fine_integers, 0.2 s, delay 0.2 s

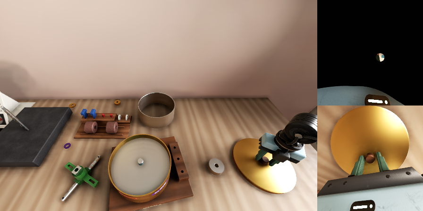R 401 -421 30, 0 0 -100, -50 -86 0, 36. L 432 836 31, 25 80 -54, -95 30 0, 9. Base. Head 0 44. Camera 166 0 555, 72 0 -69, 0 -100 0
40135,-42128,2963,30287,-8156,7,3618,43151,83575,3130,-13225,18068,7179,857,0,0,0,-6,7672

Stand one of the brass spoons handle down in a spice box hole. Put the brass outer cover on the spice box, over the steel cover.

40135,-42127,2763,30322,-8023,8,1531,43151,83674,3029,-13215,18066,7180,44,-9,-1,1,5,7669
